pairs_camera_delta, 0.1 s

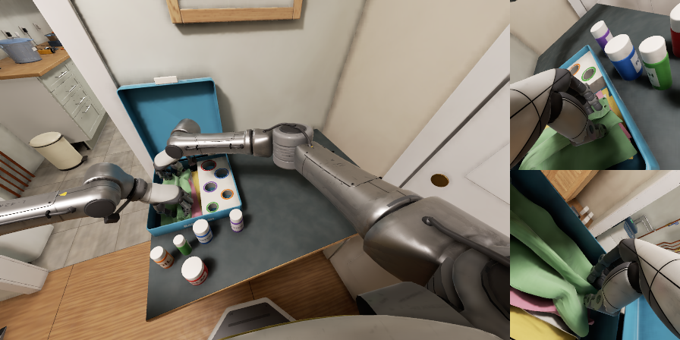R -336 20 705, -8 49 87, -94 25 -23, 19, tips 16 33 134, 25 68 135, 7 68 135, -11 69 131. L -263 148 587, 2 67 74, -94 26 -22, 22, tips 16 -33 134, 25 -73 136, 6 -71 136, -11 -69 132. Base. Head -12 46. Camera 560, 0 -69 -72

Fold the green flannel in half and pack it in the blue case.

R: grip=+1 thumb thumb_x=+0 thumb_y=+0 thumb_z=+0 index index_x=+0 index_y=+0 index_z=+0 middle middle_x=+0 middle_y=+0 middle_z=+0 ring ring_x=+0 ring_y=+0 ring_z=+0 | L: position x=-3 y=+1 z=+0 grip=+24 thumb thumb_x=-2 thumb_y=+15 thumb_z=+0 index index_x=+0 index_y=-10 index_z=+0 middle middle_x=+0 middle_y=-10 middle_z=+0 ring ring_x=+0 ring_y=-14 ring_z=+0 | base forward=+0 left=+0 turn_left=+0.0
